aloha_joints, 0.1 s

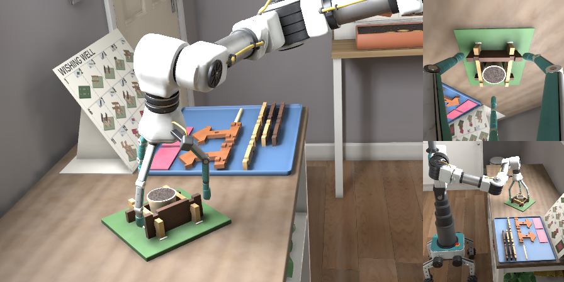R joints 79 16 -85 92 65 -99 60, 637 -12 863, 16 -17 -97, 96 26 11, 153, tips 0 -83 200, 72 42 199, -71 41 200. Torso joints 331. Base. Camera 315 948 1383, 20 -90 -38, -98 -18 -10
[1.375, 0.285, -1.476, 1.614, 1.126, -1.729, 1.040, 0.88, 0.000, -0.083, 0.200, 0.072, 0.042, 0.199, -0.071, 0.041, 0.200, 0.331, 0.000, 0.000, 0.000]

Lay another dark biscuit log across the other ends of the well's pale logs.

[1.389, 0.294, -1.462, 1.633, 1.141, -1.749, 1.043, 0.88, 0.000, -0.083, 0.200, 0.072, 0.042, 0.199, -0.072, 0.041, 0.200, 0.331, 0.000, 0.000, 0.000]
